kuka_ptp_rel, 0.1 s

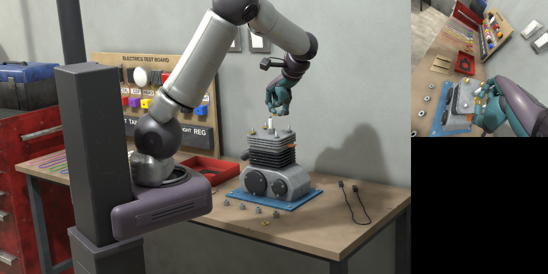R joints 43 34 58 96 9 54 -80, 502 106 1057, -1 0 -100, 14 99 0, 8, tips 18 30 107, 18 61 108, 7 45 64, -10 41 58, -22 41 52. Torso joints 696. Base. Camera -523 -1169 1451, 50 82 -26, 84 -54 -7

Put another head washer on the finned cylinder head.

PTP_REL {A1 -1.65, A2 1.93, A3 -1.02, A4 -1.53, A5 -0.95, A6 -0.54, A7 0.12}
GRIP(0.0)
